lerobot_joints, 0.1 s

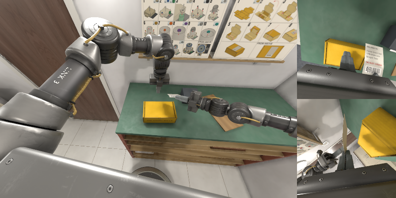R joints 74 48 -104 110 4 2 3, 569 -85 172, 38 89 -26, -45 -7 -89, 0. L joints 105 -1 -113 70 -72 22 -8, 604 39 171, 0 -1 -100, 18 -98 1, 0. Torso joints 793. Base. Camera 143 14 626, 64 12 -76, 19 -98 0
{"right_j1.pos": 74.4, "right_j2.pos": 48.2, "right_j3.pos": -103.5, "right_j4.pos": 109.8, "right_j5.pos": 4.4, "right_j6.pos": 2.1, "right_j7.pos": 2.8, "right_grip.pos": 0, "left_j1.pos": 105.2, "left_j2.pos": -1.0, "left_j3.pos": -113.0, "left_j4.pos": 69.7, "left_j5.pos": -72.5, "left_j6.pos": 21.7, "left_j7.pos": -8.3, "left_grip.pos": 0, "t1.pos": 792.8, "forward.pos": 0.0, "left.pos": 0.0, "turn_left.pos": 0.0}

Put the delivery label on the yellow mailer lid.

{"right_j1.pos": 71.0, "right_j2.pos": 43.9, "right_j3.pos": -103.4, "right_j4.pos": 115.1, "right_j5.pos": 6.5, "right_j6.pos": -6.7, "right_j7.pos": -1.2, "right_grip.pos": 0, "left_j1.pos": 105.2, "left_j2.pos": -1.0, "left_j3.pos": -113.0, "left_j4.pos": 69.6, "left_j5.pos": -72.5, "left_j6.pos": 21.7, "left_j7.pos": -8.4, "left_grip.pos": 0, "t1.pos": 792.6, "forward.pos": 0.0, "left.pos": 0.0, "turn_left.pos": 0.0}
